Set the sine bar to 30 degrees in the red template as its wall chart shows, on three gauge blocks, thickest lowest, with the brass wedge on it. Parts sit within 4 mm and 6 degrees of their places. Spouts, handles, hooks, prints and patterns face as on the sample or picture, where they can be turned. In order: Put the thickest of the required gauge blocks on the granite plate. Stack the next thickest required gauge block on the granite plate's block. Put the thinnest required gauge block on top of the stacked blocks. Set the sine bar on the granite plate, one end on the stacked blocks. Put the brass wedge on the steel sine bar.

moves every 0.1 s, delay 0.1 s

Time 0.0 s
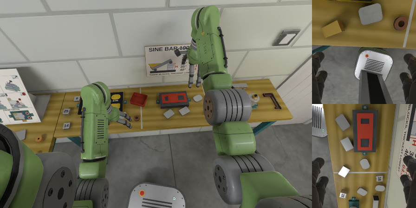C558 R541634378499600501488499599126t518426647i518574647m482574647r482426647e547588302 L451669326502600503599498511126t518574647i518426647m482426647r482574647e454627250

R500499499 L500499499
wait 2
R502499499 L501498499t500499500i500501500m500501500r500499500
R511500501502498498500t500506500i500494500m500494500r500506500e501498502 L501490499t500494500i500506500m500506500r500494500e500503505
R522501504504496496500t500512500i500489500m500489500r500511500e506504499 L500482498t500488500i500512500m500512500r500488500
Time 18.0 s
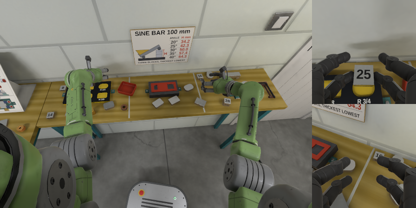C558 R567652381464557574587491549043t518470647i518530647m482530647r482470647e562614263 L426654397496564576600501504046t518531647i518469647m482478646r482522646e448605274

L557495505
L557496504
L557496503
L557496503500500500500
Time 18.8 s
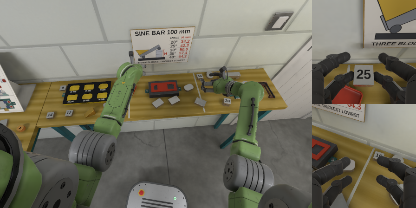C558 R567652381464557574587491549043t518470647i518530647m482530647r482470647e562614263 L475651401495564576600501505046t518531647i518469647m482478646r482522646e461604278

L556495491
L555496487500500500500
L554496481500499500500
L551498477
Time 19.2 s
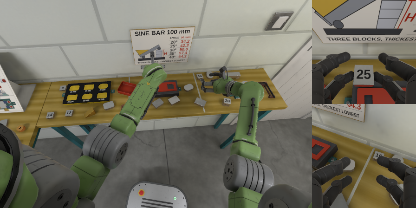C558 R567652381464557574587491549043t518470647i518530647m482530647r482470647e562614263 L499650398494564576600501507046t518531647i518469647m482478646r482522646e469604280

L545504477
L538512480
L523517487
L509517494500500499500
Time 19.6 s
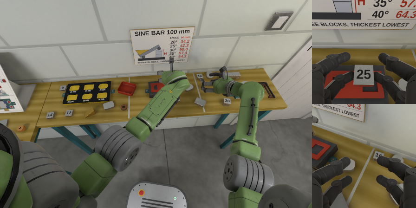C558 R567652381464557574587491549043t518470647i518530647m482530647r482470647e562614263 L518652389493564576600501508046t518531647i518469647m482478646r482522646e476605280

L501511498
hold
L498499498500500500500
L498499498
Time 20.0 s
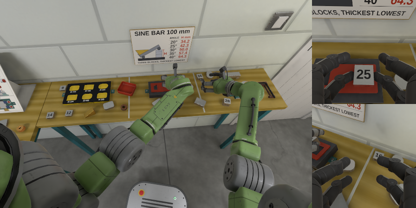C558 R567652381464557574587491549043t518470647i518530647m482530647r482470647e562614263 L521657388494564576600500508046t518531647i518469647m482478646r482522646e478607280

L499500499
L498505501501499500500
L497511502502499499500
L498512502
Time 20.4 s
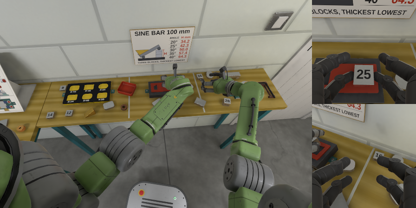C558 R567652381464557574587491549043t518470647i518530647m482530647r482470647e562614263 L521658388493564576600501509046t518531647i518469647m482478646r482522646e478607280

L498510500
Re500499501 L499507499e501510501
L499506498500499500500
hold
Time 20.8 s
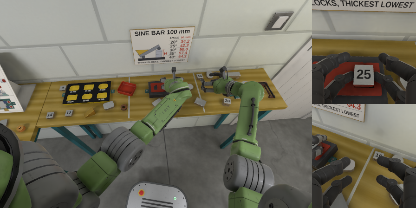C558 R567651381464557574587491549043t518470647i518530647m482530647r482470647e562613263 L520663389493563577600500509046t518531647i518469647m482478646r482522646e478610280

L499500499500500500500
hold
hold
Lm500491500r500509500
hold
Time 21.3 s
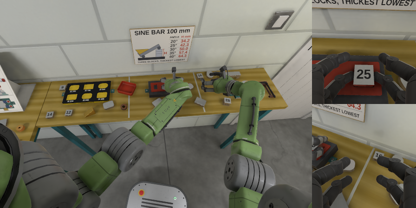C558 R567651382464557574587491549043t518470647i518530647m482530647r482470647e562613263 L520663389493563577600500509046t518531647i518469647m482478646r482522646e478611281

L499500499m500491500
Lm500492500r500509500
Lm500497500r500509500
hold
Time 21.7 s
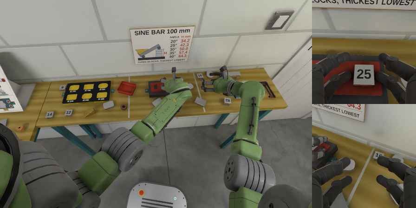C558 R567651382464557574587491549043t518470647i518530647m482530647r482470647e562613263 L520663389493563577600500509046t518531647i518469647m482468646r482531646e478611280

Lm500502500r500499500
Lm500504501r500495500
Lm500506501r500494500
Lm500507501
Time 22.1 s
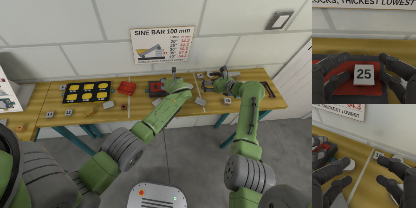C558 R567651382464557574587491549043t518470647i518530647m482530647r482470647e562613263 L520663389493563577600500509046t518531647i518469647m482468646r482535646e478611280

Lm500506500
Lm500503499
R499499501500501500500 L499499499m500499498
R499501509500505500500 L499492499m500494498
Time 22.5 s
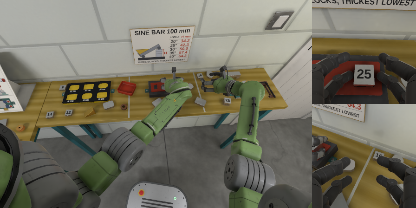C558 R567651382464557574587491549043t518470647i518530647m482530647r482470647e562613263 L520663389493563577600500509046t518531647i518469647m482474647r482531646e478611281

R498504520500510500500 L498481499
R497506534500517500500 L492470496500502500500m500496501
R497508543500522500500 L485463492500503500500
R496511546500522499500 L477457489500505500500m500500501
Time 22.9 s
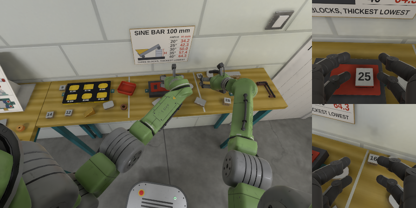C558 R567653390474557578593492537043t518470647i518530647m482530647r482470647e561613267 L519656389494563577600500508046t518531647i518469647m482469645r482531646e476609279

R496513542501520499500 L472454486500506500500r500500501
R497514530501514499500 L469453485500507500500
R498514516501507499500 L469453484500507500500
R499509505 L470453484500507500500
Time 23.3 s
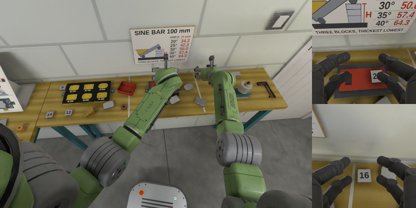C558 R567659407496557582599492511043t518470647i518530647m482530647r482470647e558610280 L509638383501563578600500500046t518531647i518469647m482468646r482532647e467605269

R500503500500501500500 L471452484500506501500
L471453484500506501500
R500499499 L470454485500507500500
L471457486499507500500
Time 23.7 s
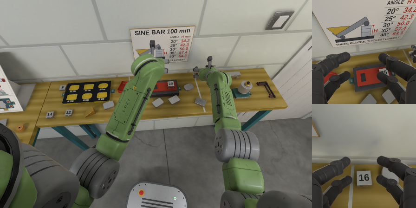C558 R566661409498557582599491509043t518470647i518530647m482530647r482470647e558610283 L497618377508563578599500490046t518531647i518469647m482468646r482531647e461609264

L474461487499505501500
L480470490500504501500
L487479493500503500500
L493489496
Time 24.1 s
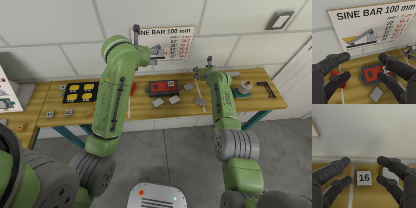C558 R566661409498557582599491509043t518470647i518530647m482530647r482470647e558610283 L487602372515563576598500481046t518531647i518469647m482468646r482531647e459609265

hold
hold
hold
hold
R500499499
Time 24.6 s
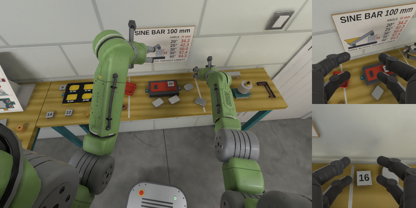C558 R566661409498557582599491509043t518470647i518530647m482530647r482470647e558610282 L486600371516563576598500480046t518531647i518469647m482468646r482531647e459608265

R501499499 L499500498
hold
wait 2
R499508501e500497505 Le499495497
R498516503501501500500
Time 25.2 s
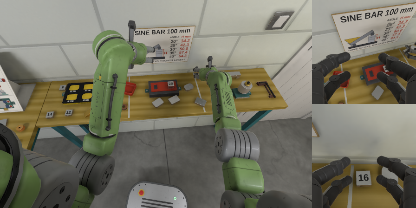C558 R567661409498557582599491509043t518470647i518530647m482530647r482470647e558610283 L485600371516563576598500480046t518531647i518469647m482468646r482531647e459609265

R498518505
R499519504500500500500
R500514504e501508508 Le500499501
R501510502e501507505
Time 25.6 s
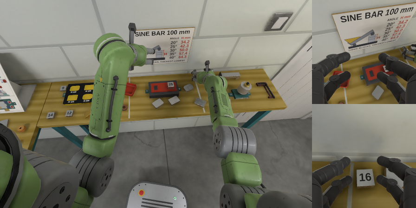C558 R566670412498557582599491508043t518470647i518530647m482530647r482470647e558612286 L485602371516563576598500480046t518531647i518469647m482468646r482531647e459609264

R500504500e500503503
R500502499e500501502
hold
hold
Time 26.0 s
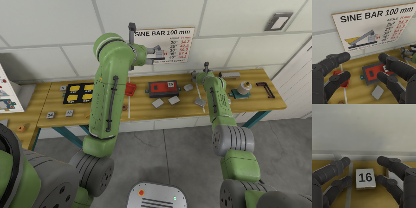C558 R566672413498557582599491508043t518470647i518530647m482530647r482471646e558614288 L485601371516563576598500480046t518531647i518469647m482468646r482531647e459609265

Rm500492500
Rm500490499
Rm500486497r500508501
Rm500487496r500506502
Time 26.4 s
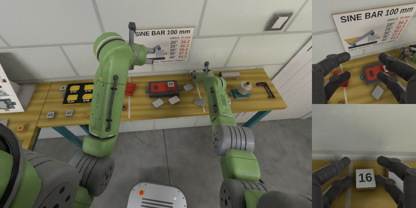C558 R566672413498557582599492508043t518470647i518530647m482524647r482471646e558614288 L486601371516563576598500480046t518531647i518469647m482468646r482531647e459609265

Rm500487496
R500502498m500487495
hold
hold
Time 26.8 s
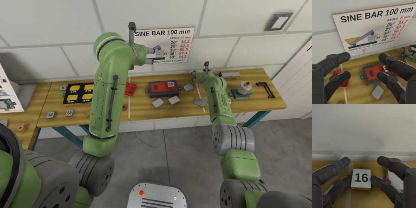C558 R566672413498557582599492508043t518470647i518530647m482517645r482472649e559614288 L485601371516563576598500480046t518531647i518469647m482468646r482531647e459609265

Rm500490496r500506499
hold
hold
R499494498m500491497
R497485497
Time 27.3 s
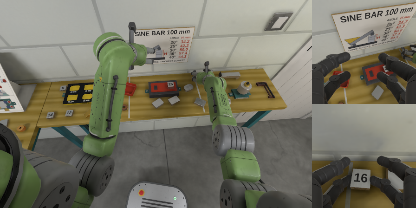C558 R566672413498557582599492508043t518470647i518530647m482516644r482471649e558614288 L485601371516563576598500480046t518531647i518469647m482468646r482531647e459609265

R487474493
R475472486500501500500
R463474479
R457478476501501500500
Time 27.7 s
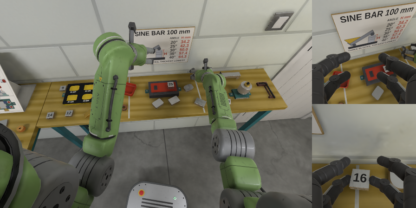C558 R561664409498557582599491508043t518470647i518530647m482515644r482470649e556612282 L485601371516563576598500480046t518531647i518469647m482468646r482531647e458609264

R454481475501501500500
R453482475500502500500
R453483475
R454483476500501500500
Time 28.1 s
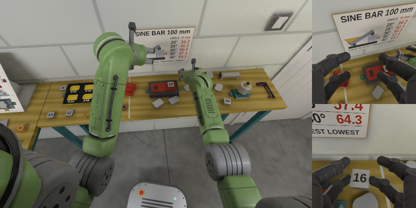C558 R543656400500557582599491506043t518470647i518530647m482515644r482470649e549612271 L486601371516563576598500480046t518531647i518469647m482468646r482531647e459609265

R457486477501501500500
R461489479
R472497484500501501500
R483503490
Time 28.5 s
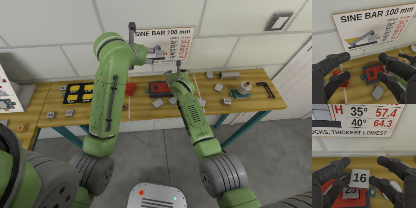C558 R525651390502556583599491504043t518470647i518530647m482515644r482470649e545612264 L486601371516563576598500480046t518531647i518469647m482468646r482531647e459609265

R493505495
hold
hold
R500499499
